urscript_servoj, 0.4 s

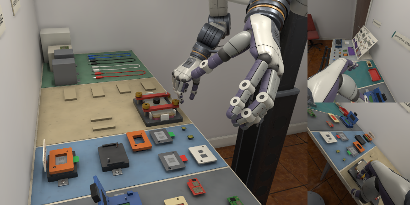R joints -22 15 -50 122 -29 -67 36, 255 -2 60, -1 0 -100, 96 29 -1, 19, tips 15 21 124, 15 68 125, 6 43 74, -10 40 66, -21 39 59. L joints -20 64 8 138 14 -88 142, 447 428 306, 70 -12 -70, -3 -99 13, 96, tips 15 12 123, 21 -106 124, 4 -106 125, -13 -107 122, -28 -104 102. Torso joints 900. Base. Camera 675 749 480, -33 -83 -46, -93 36 3
servoj([-0.3753, 0.2549, -0.8809, 2.1321, -0.5017, -1.1703, 0.6368]) # right
rq_move(204) # right
set_thumb([0.015, 0.021, 0.124]) # right
set_index([0.015, 0.068, 0.125]) # right
set_middle([0.006, 0.043, 0.074]) # right
set_ring([-0.010, 0.040, 0.066]) # right
set_little([-0.021, 0.039, 0.059]) # right
servoj([-0.3421, 1.1124, 0.1400, 2.4010, 0.2516, -1.5439, 2.4789]) # left
rq_move(0) # left
set_thumb([0.015, 0.012, 0.123]) # left
set_index([0.021, -0.106, 0.124]) # left
set_middle([0.004, -0.106, 0.125]) # left
set_ring([-0.013, -0.107, 0.122]) # left
set_little([-0.028, -0.104, 0.102]) # left
set_torso([0.900])
set_base([0.000, 0.000, 0.0000])

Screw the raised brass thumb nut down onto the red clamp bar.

servoj([-0.3189, 0.2340, -0.8537, 2.1053, -0.4422, -1.1821, 0.6040]) # right
rq_move(197) # right
set_thumb([0.016, 0.022, 0.124]) # right
set_index([0.015, 0.074, 0.125]) # right
set_ring([-0.010, 0.040, 0.065]) # right
servoj([-0.3352, 1.1133, 0.1329, 2.4018, 0.2508, -1.5475, 2.4802]) # left
set_base([0.000, 0.000, -0.0002])
